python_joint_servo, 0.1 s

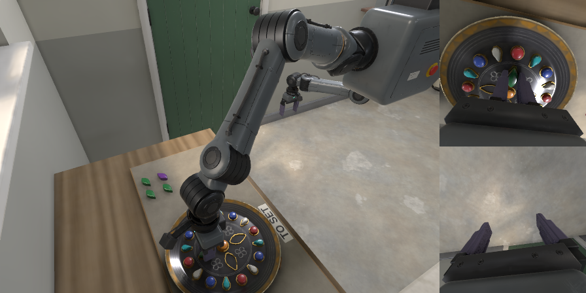R joints 21 -7 -18 65 1 -87 18, 528 -81 577, 0 0 -100, 0 100 0, 94. L joints 28 118 -137 69 21 44 -6, -173 804 816, 0 0 -100, 100 -1 0, 21. Torso joints 294. Base. Camera -474 922 1410, 68 -36 -64, -47 -88 -1
right.servo_j([0.367, -0.122, -0.305, 1.137, 0.017, -1.522, 0.311])
right.gripper.move(0.094)
left.servo_j([0.484, 2.056, -2.399, 1.209, 0.375, 0.769, -0.110])
left.gripper.move(0.021)
torso.move(0.294)
base.move(0.000, 0.000, 0.000)

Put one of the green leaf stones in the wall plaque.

right.servo_j([0.366, -0.121, -0.305, 1.138, 0.017, -1.523, 0.310])
left.servo_j([0.502, 2.045, -2.414, 1.203, 0.372, 0.761, -0.111])
left.gripper.move(0.012)
